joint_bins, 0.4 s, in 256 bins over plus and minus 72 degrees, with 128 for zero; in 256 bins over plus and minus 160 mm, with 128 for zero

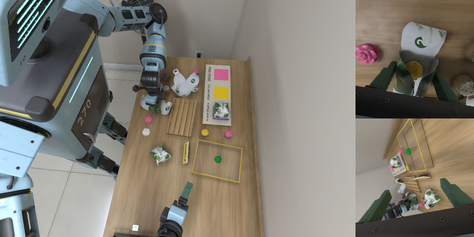R joints 62 64 -62 100 -59 51 -156, 469 -237 988, 18 80 -58, -12 -56 -82, 100. L joints 66 54 -99 133 -132 79 78, 243 208 822, 0 0 -100, 14 99 0, 72. Torso joints 500. Base. Camera 482 -328 1735, -11 46 -88, 98 18 -3

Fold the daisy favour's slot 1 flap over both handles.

128 128 128 128 128 128 128 232 128 128 128 129 128 128 128 156 128 128 128 128
